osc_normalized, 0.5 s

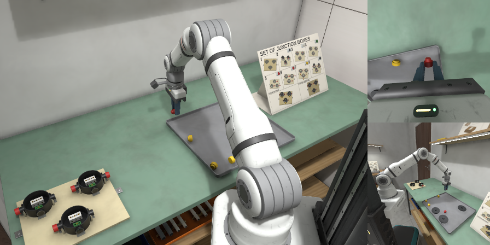R 349 -590 87, 0 -1 -100, 51 -86 1, 20. Base. Camera 189 457 824, 9 -79 -60, -99 -12 0

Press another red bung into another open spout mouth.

[0.438, 0.603, 0.036, -0.004, 0.003, 0.056, 1.00, 0.000, 0.000, 0.000]
